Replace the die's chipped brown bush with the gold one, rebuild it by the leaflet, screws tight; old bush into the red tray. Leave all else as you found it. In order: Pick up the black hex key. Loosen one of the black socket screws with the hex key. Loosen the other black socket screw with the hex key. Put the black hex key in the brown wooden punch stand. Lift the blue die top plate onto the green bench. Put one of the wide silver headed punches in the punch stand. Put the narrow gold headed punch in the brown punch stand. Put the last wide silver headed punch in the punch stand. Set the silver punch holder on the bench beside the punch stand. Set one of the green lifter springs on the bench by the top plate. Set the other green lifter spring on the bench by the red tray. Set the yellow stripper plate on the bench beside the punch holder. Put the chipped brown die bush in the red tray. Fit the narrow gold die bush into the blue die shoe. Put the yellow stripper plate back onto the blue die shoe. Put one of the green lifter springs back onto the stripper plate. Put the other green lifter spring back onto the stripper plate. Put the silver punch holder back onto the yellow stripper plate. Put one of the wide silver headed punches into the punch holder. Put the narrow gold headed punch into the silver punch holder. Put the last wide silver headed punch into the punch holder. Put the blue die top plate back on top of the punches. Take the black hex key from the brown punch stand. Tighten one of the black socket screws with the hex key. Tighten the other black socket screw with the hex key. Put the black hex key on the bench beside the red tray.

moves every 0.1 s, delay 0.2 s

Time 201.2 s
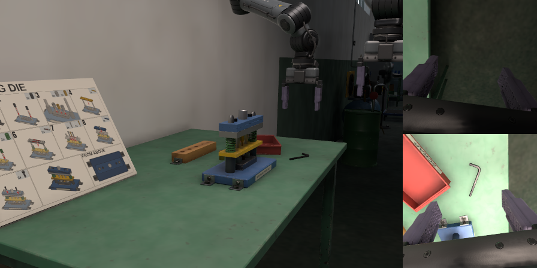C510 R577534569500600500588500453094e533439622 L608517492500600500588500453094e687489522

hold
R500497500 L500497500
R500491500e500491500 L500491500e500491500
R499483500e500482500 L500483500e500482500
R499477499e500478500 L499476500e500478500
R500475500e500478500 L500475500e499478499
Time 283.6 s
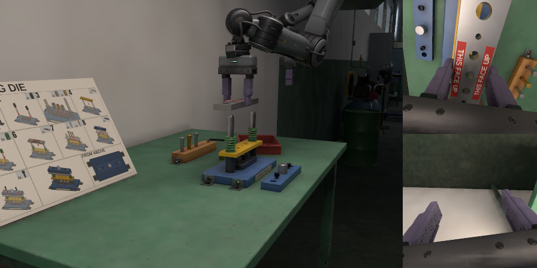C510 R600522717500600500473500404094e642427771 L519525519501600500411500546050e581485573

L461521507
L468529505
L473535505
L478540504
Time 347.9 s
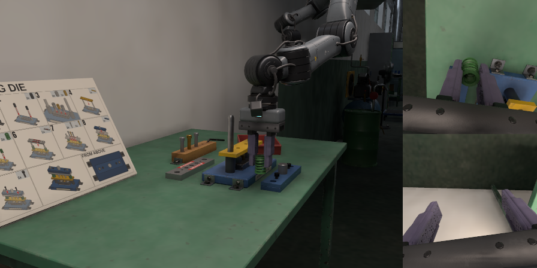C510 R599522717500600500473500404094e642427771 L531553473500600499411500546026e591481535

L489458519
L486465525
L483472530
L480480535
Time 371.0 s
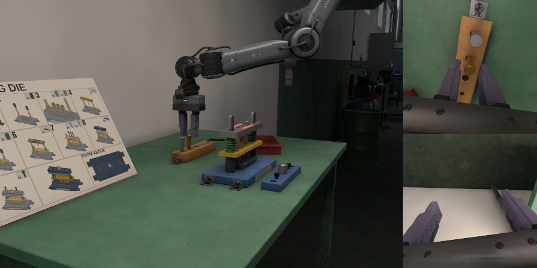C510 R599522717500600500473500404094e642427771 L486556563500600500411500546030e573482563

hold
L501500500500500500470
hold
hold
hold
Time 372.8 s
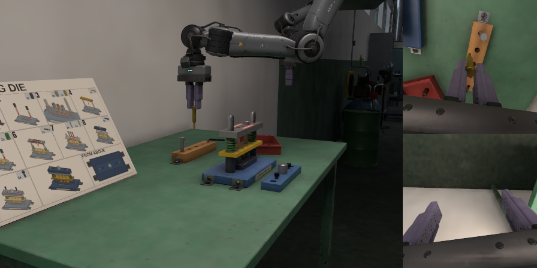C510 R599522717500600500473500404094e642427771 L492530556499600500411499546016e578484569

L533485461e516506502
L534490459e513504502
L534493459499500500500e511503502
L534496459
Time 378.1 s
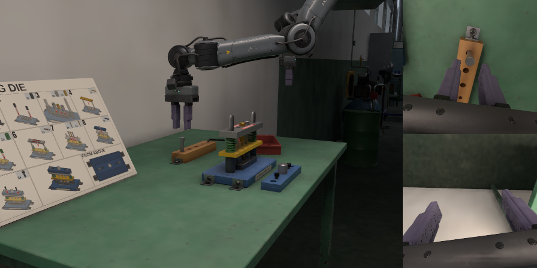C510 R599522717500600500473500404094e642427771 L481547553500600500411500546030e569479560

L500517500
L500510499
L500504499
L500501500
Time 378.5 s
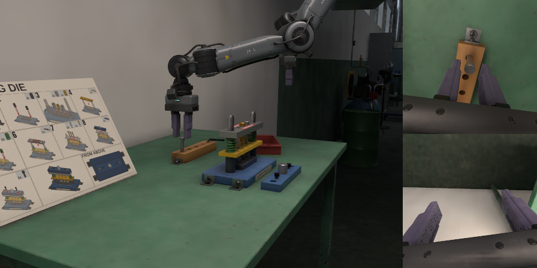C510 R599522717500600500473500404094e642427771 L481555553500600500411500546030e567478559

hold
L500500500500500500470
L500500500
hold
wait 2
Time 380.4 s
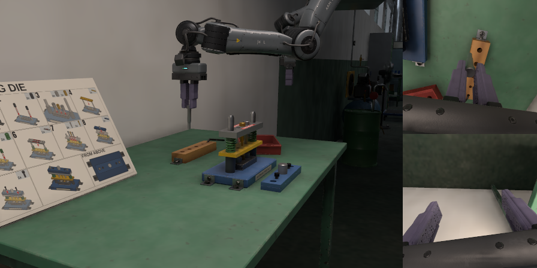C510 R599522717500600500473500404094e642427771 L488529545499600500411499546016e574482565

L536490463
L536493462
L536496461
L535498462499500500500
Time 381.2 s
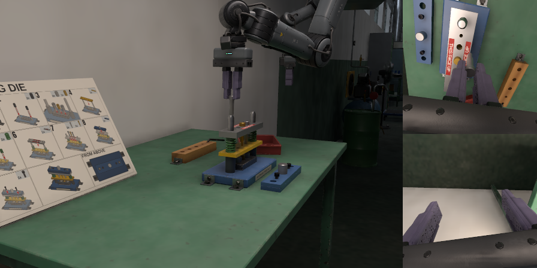C510 R599522717500600500473500404094e642427771 L518520514499600499411500546016e585487568

hold
hold
L499508500501500499500
L499517500
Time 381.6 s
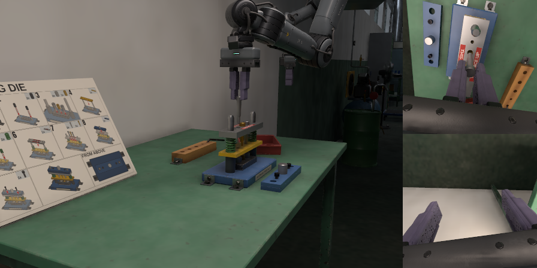C510 R599522717500600500473500404094e642427771 L521520511499600499411500546016e586487567

L499521500
L499521500500500500500
L500521500
L500521500
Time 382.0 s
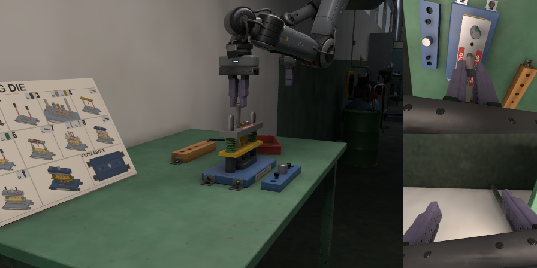C510 R599522717500600500473500404094e642427771 L521527511501600500411501546016e587487566

L500522500
L500520500
L500512500
hold
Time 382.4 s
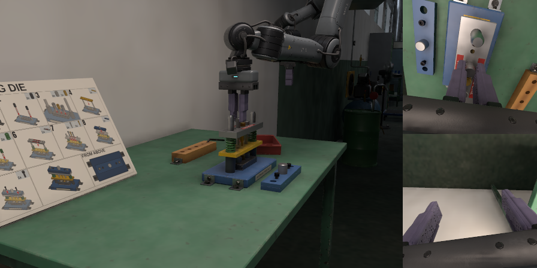C510 R599522717500600500473500404094e642427771 L521536511501600500411501546016e591488563

hold
L500501500500500500514
hold
hold
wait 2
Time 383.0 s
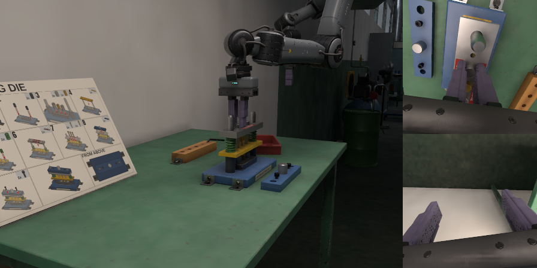C510 R599522717500600500473500404094e642427771 L521539511501600500411501546016e592488562

hold
hold
hold
L501490499500500500536
L504482498
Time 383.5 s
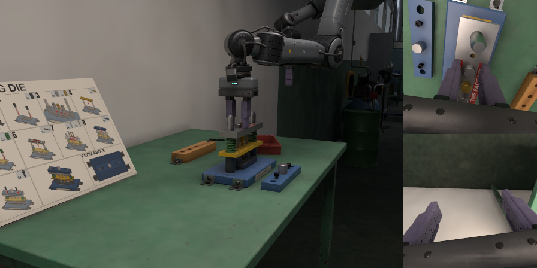C510 R599522717500600500473500404094e642427771 L521539511501600500411501546030e592488562

L515486495
L529495491
L540504488
L543510486
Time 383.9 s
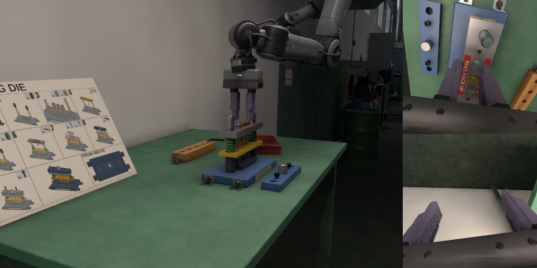C510 R599522717500600500473500404094e642427771 L525534509500600500411500546031e591488564

L540517487
L533523489
L525532492500501500500
L518538494
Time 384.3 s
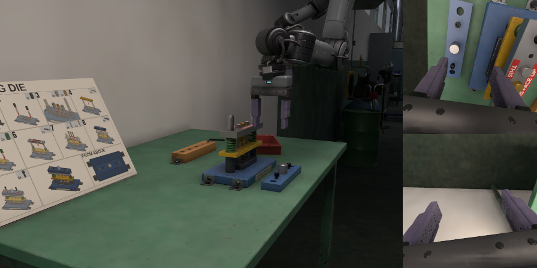C510 R599522717500600500473500404094e642427771 L543539503501600500411500546066e598490569

L510535496
L504527499
L500515500
hold
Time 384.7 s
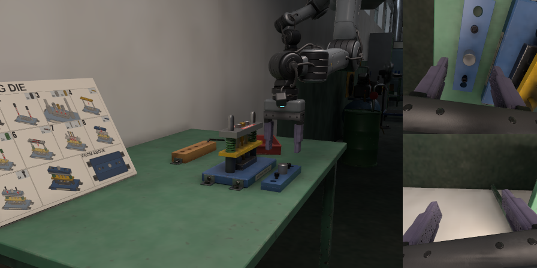C510 R599522717500600500473500404094e642427771 L550555501501600500412501547066e608491565

hold
hold
L501516501500499501500
L501531501
L502536500
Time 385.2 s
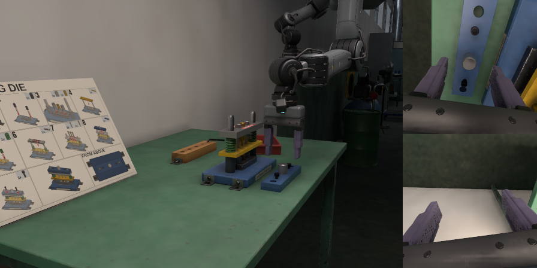C510 R599522717500600500473500404094e642427771 L550557501501600500412500547066e609491563

L501531499e506498487
L501518500
L500506501
hold
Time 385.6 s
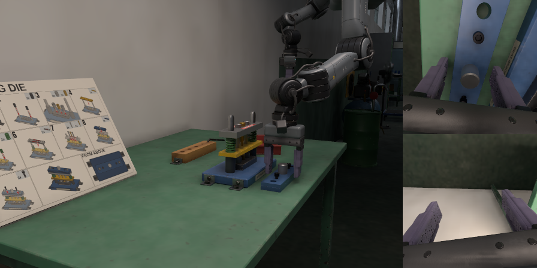C510 R599522717500600500473500404094e642427771 L550571501500600500411500546066e613490557

L500500500499500500460
L500500500500500500460
L500500500500500500460
hold
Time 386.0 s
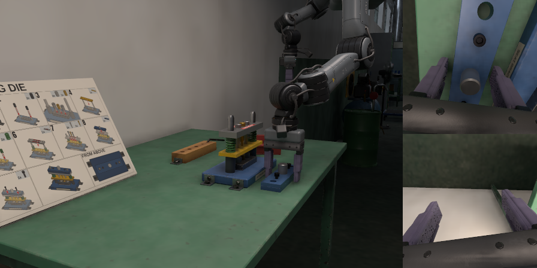C510 R599522717500600500473500404094e642427771 L550572501500600500411500546066e614490556

L500500500500500500460
L501500500500500500490
L501500500500500500490
L501500500500500500490
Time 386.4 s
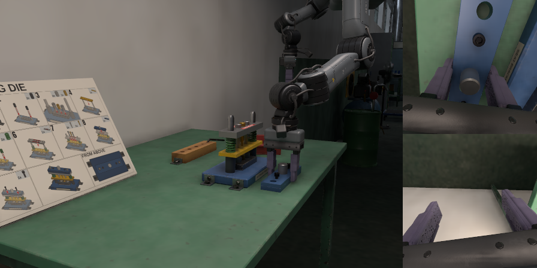C510 R599522717500600500473500404094e642427771 L550572501500600500411500546050e614490556

hold
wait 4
L500486500
L500472501
L495456498
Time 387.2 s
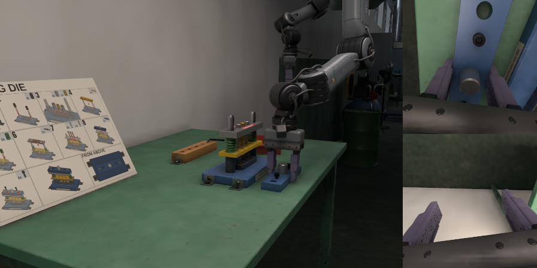C510 R599522717500600500473500404094e642427771 L551572501500600500411500546050e614490556

L493442497
L492440499
L491445501
L488448503
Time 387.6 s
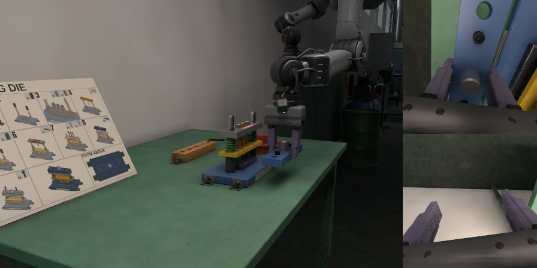C510 R600522717500600500473500404094e642427771 L550554502500600500411500546050e610491564

L484449505499499500500e477497513
L479453508e480497509
L476458511e479496506
L472466514e480496504
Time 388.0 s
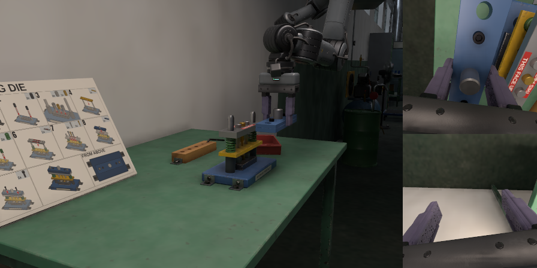C510 R599522717500600500473500404094e642427771 L545534505501600500411501546050e599490573

L468473517e483496502
L465482519e486497499
L465490518e490497496
L475501513e496499495
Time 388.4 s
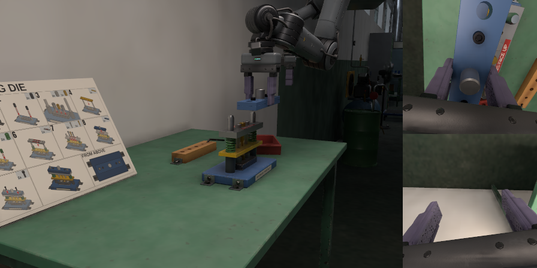C510 R600522717500600500473500404094e642427771 L533523513501600500411501546050e592489575

L487508506e501500496
L497506501e501501498
Le499500500
hold
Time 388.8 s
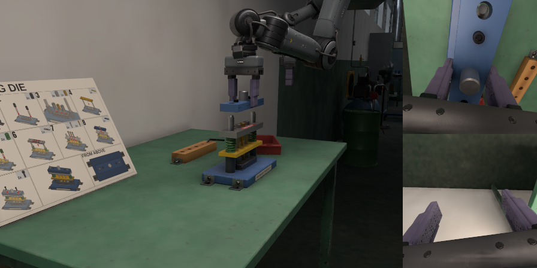C510 R600522717500600500473500404094e642427771 L525526518500600500411501546050e591488572

L498494499
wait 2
L498495498
L497494497
hold
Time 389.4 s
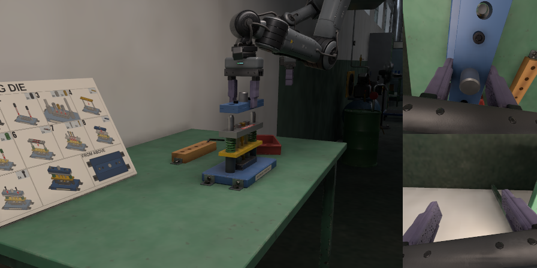C510 R600522717500600500473500404094e642427771 L525526518500600500411500546050e591489572

hold
hold
L500503500
L500510500
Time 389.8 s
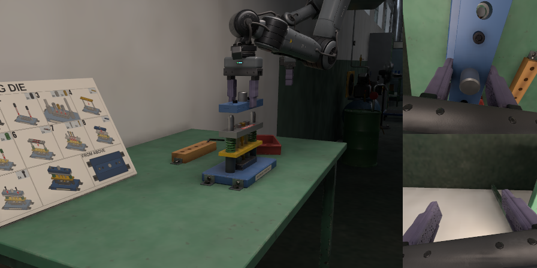C510 R600522717500600500473500404094e642427771 L524526517500600500411500546050e591488572

L500513499
L499512499
L499514499
L499514499
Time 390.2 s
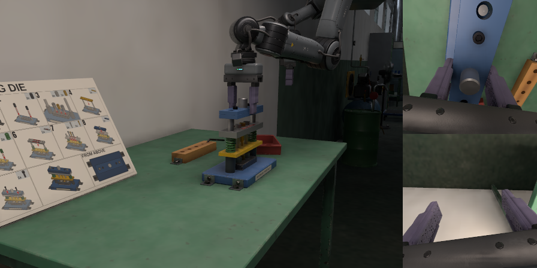C510 R600522717500600500473500404094e642427771 L524531518500600499411501546050e593489570

L499507499
hold
hold
L499501500500499500516
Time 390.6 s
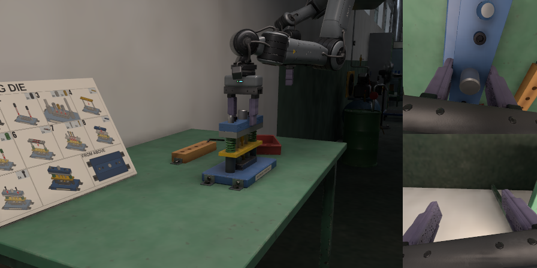C510 R600522717500600500473500404094e642427771 L525538517500600500411500546050e596490568

hold
hold
hold
hold
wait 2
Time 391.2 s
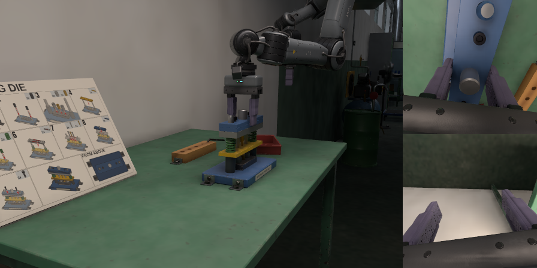C510 R599522717500600500473500404094e642427771 L524538517500600499411500546058e596490568

hold
hold
hold
hold
hold
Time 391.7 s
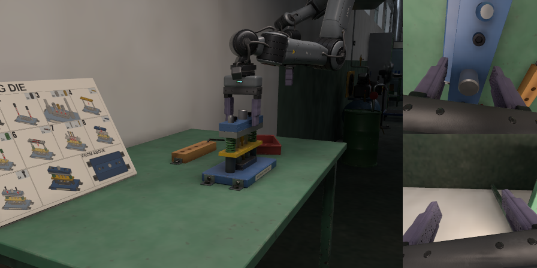C510 R599522717500600500473500404094e642427771 L524539517500600500411500545066e596490567

L501500501
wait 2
L500500500
hold
L500498500
L500485500
L500471500500500500460
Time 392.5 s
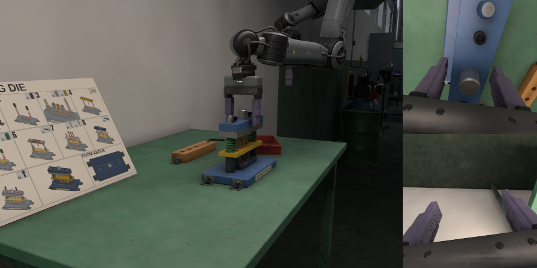C510 R599522717500600500473500404094e642427771 L525539518500600500411500545066e596490568

L499464501500501500460
L499465505500501500460
L495475520500502500460
L490487536500503499473
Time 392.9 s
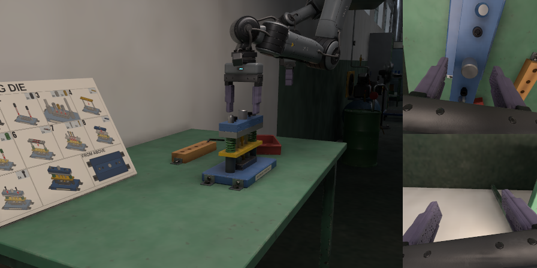C510 R599522717500600500473500404094e642427771 L525528518500600500411500546064e592489572

L487496548500503499500
L486500551500504500500
L486502552501504500500
L485504553501504500500
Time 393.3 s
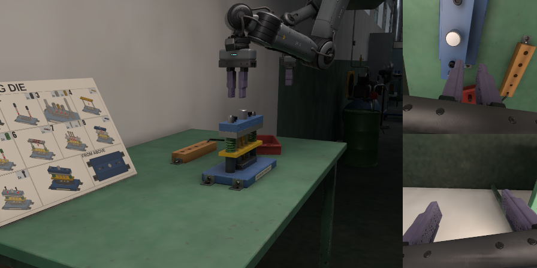C510 R599522717500600500473500404094e642427771 L521521532500600499413500549022e591488579

L485506553500504500500
L486508552500504500500
L486512551501504500500
L485515551501504500500
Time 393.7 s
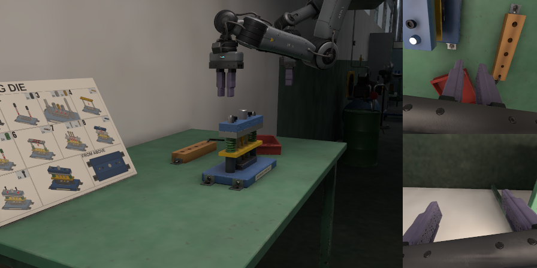C510 R599522717500600500473500404094e642427771 L514522555500600499416501555022e594488583

L486519548501504500500
L487523545501504500500
L489528539500504501500
L491533531500504501500
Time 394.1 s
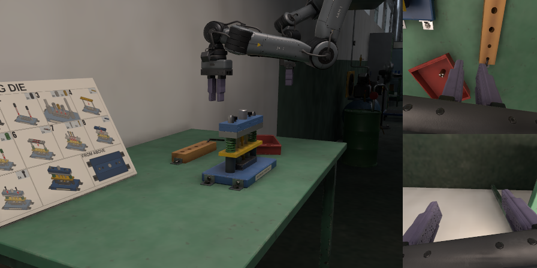C510 R599522717500600500473500404094e642427771 L508529577500600499420501560022e593488582

L494537522501503500500
L495539514501503500500
L497536507
L498531502501501501500
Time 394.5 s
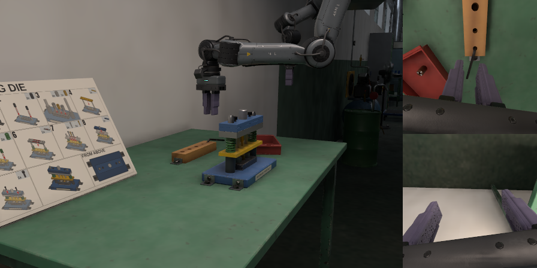C510 R599522717500600500473500404094e642427771 L504543592501600499423501564022e590488576

L499518500501501501500
hold
hold
hold
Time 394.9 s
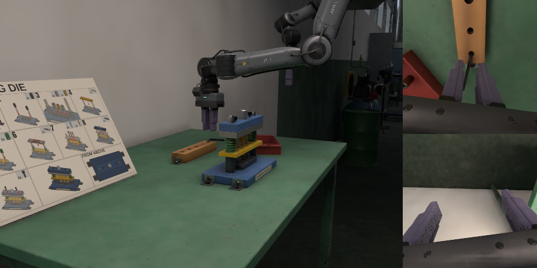C510 R599522717500600500473500404094e642427771 L503556594500600500425500566022e587487570

L500511500500499500500
L499521499
L499522498500499500500
L499518499
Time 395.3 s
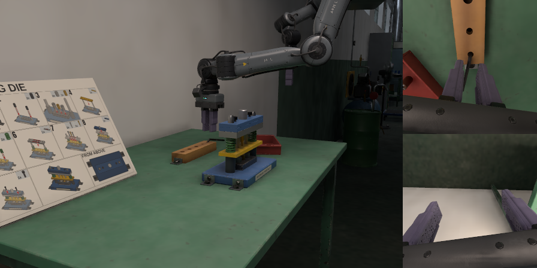C510 R599522717500600500473500404094e642427771 L503558594500600500424500565022e586487570

L500511501
hold
hold
L500500499500500500478
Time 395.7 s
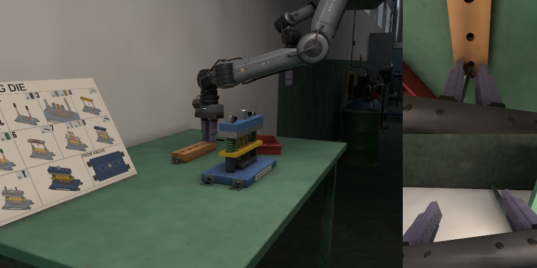C510 R599522717500600500473500404094e642427771 L503566594500600500424500565022e584486567

hold
hold
hold
hold
hold
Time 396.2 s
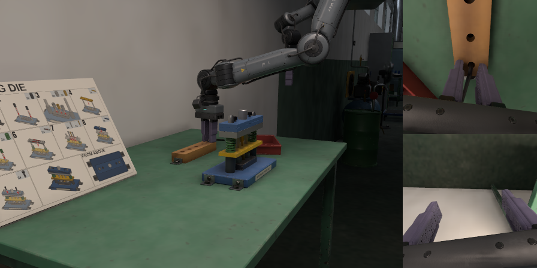C510 R599522717500600500473500404094e642427771 L503566593500600500424500565021e584486567

hold
hold
L500485501
L500469501
L499459501
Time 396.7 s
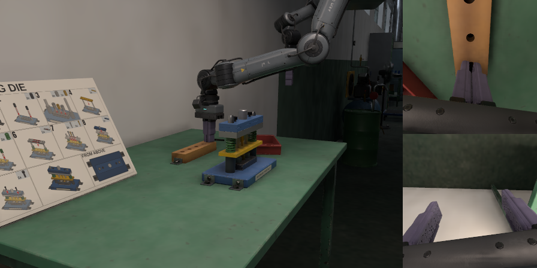C510 R599522717500600500473500404094e642427771 L503566593500600500424500565005e584486567

L500454500
L500451500
L501453500
L500459500
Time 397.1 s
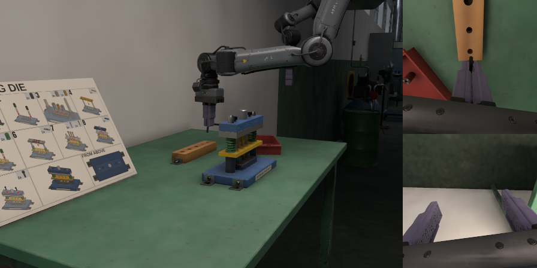C510 R599522717500600500473500404094e642427771 L503549594499600500424499565005e588488573

L500469500
L500482500
hold
hold
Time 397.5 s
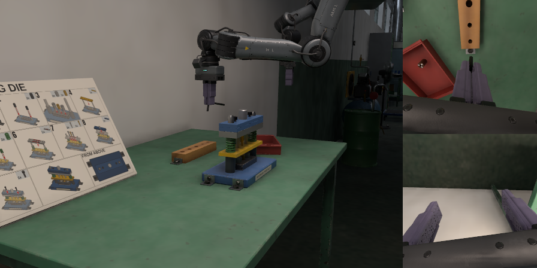C510 R599522717500600500473500404094e642427771 L503531594500600500424500565005e589487583

hold
R500499500 L500499500
R500495500e500494500 L500495500e501495498
R500487500e500487500 L500487500e501487498
R500481500e500481500 L500481500e501481499
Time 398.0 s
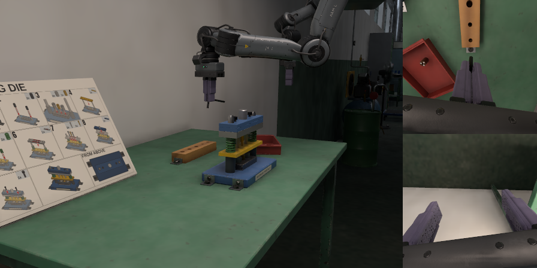C510 R599522717500600500473500404094e642427771 L503530593500600500424500565005e588487584

R500481500e500481500 L500481500e500480499
R500486500e500485500 L500486500e500485499
hold
hold
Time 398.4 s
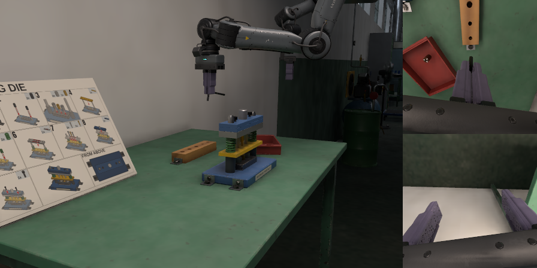C510 R599515717500600500473500404094e642420771 L503522594500600500424500565005e589480584

hold
hold
hold
B499501501
